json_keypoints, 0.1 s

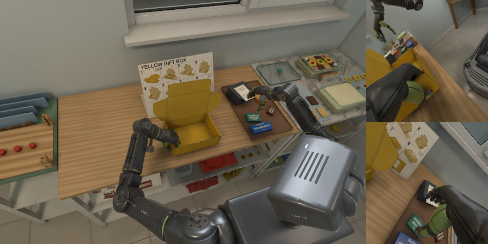R 549 -309 175, 4 0 -100, 100 5 4, 77, tips 15 1 124, 21 93 126, 4 93 125, -12 94 122, -27 91 108. L 469 156 55, -9 -12 -99, 13 98 -13, 3, tips 15 -38 124, 23 -58 126, 3 -55 125, -12 -53 121, -28 -52 110. Base. Camera 10 323 980, 53 -24 -82, -31 -95 7
{"right": {"points": [543.4, -308.8, 295.0, 500.0, -311.2, 173.0, 597.3, -306.2, 177.2], "thumb": [14.5, 0.6, 124.2], "index": [21.1, 93.0, 125.7], "middle": [3.7, 93.2, 125.1], "ring": [-12.1, 93.8, 121.9], "little": [-26.7, 91.4, 108.3]}, "left": {"points": [480.3, 170.3, 173.7, 470.9, 167.8, 53.6, 467.9, 144.8, 56.6], "thumb": [15.1, -38.0, 124.0], "index": [22.9, -57.9, 126.3], "middle": [3.1, -55.0, 124.6], "ring": [-12.0, -53.2, 121.4], "little": [-27.8, -52.5, 109.5]}, "base": [0.0, 0.0, 0.000]}

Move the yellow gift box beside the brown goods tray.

{"right": {"points": [543.4, -308.2, 295.2, 500.0, -310.8, 173.2, 597.2, -305.8, 177.4], "thumb": [14.6, 0.7, 124.3], "index": [21.1, 93.7, 125.1], "ring": [-12.0, 93.2, 121.9], "little": [-27.6, 94.9, 106.7]}, "left": {"points": [480.0, 171.3, 174.1, 470.7, 166.5, 54.2, 468.1, 146.9, 56.8], "thumb": [13.4, -69.8, 108.0], "index": [19.9, -38.9, 118.2], "middle": [4.7, -46.4, 120.8], "ring": [-12.0, -48.7, 119.3], "little": [-26.8, -51.4, 108.5]}, "base": [4.1, -48.8, 0.000]}
